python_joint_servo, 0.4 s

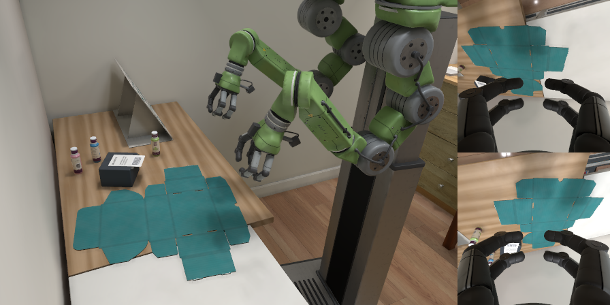R joints 4 -52 80 100 145 131 42, 421 -165 258, 40 19 -90, -8 98 17, 30, tips 18 -23 131, 18 23 130, -18 23 130, -18 -23 130. L joints 4 -34 58 113 132 150 30, 421 165 259, 40 -19 -90, 8 98 -17, 30, tips 18 23 131, 18 -23 131, -18 -23 131, -18 23 131. Torso joints 798. Base. Camera 671 935 773, -23 -84 -50, -97 25 2
right.servo_j([0.063, -0.914, 1.388, 1.749, 2.536, 2.280, 0.731])
right.gripper.move(0.030)
right.move_thumb(0.018, -0.023, 0.131)
right.move_index(0.018, 0.023, 0.130)
right.move_middle(-0.018, 0.023, 0.130)
right.move_ring(-0.018, -0.023, 0.130)
left.servo_j([0.064, -0.599, 1.017, 1.975, 2.303, 2.612, 0.531])
left.gripper.move(0.030)
left.move_thumb(0.018, 0.023, 0.131)
left.move_index(0.018, -0.023, 0.131)
left.move_middle(-0.018, -0.023, 0.131)
left.move_ring(-0.018, 0.023, 0.131)
torso.move(0.798)
base.move(0.000, 0.000, 0.000)

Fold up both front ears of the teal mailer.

right.servo_j([0.062, -0.917, 1.396, 1.749, 2.530, 2.288, 0.728])
right.move_index(0.018, 0.023, 0.131)
right.move_middle(-0.018, 0.023, 0.131)
left.servo_j([0.063, -0.605, 1.032, 1.969, 2.296, 2.620, 0.527])
left.move_index(0.018, -0.024, 0.131)
left.move_middle(-0.018, -0.024, 0.131)
left.move_ring(-0.018, 0.024, 0.131)
torso.move(0.751)
